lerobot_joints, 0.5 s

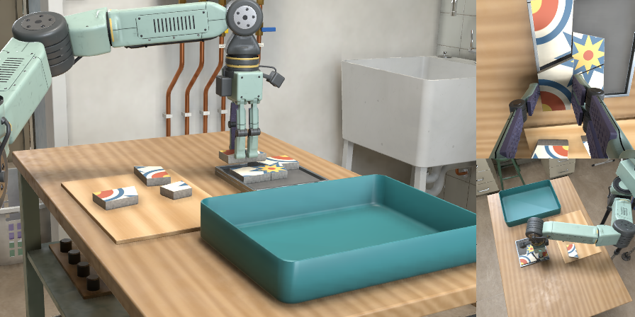R joints -60 113 86 82 67 96 -17, 761 147 65, 0 -1 -100, -14 -99 1, 45. Torso joints 546. Base. Camera 89 -1000 409, 48 83 -27, 87 -50 3
{"j1.pos": -59.7, "j2.pos": 112.9, "j3.pos": 86.2, "j4.pos": 82.2, "j5.pos": 67.3, "j6.pos": 96.2, "j7.pos": -16.8, "grip.pos": 38, "t1.pos": 546.3, "forward.pos": 0.0, "left.pos": 0.0, "turn_left.pos": 0.0}

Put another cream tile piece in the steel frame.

{"j1.pos": -60.0, "j2.pos": 112.1, "j3.pos": 86.8, "j4.pos": 83.0, "j5.pos": 67.9, "j6.pos": 95.3, "j7.pos": -16.9, "grip.pos": 30, "t1.pos": 546.3, "forward.pos": -0.2, "left.pos": -0.1, "turn_left.pos": 0.0}
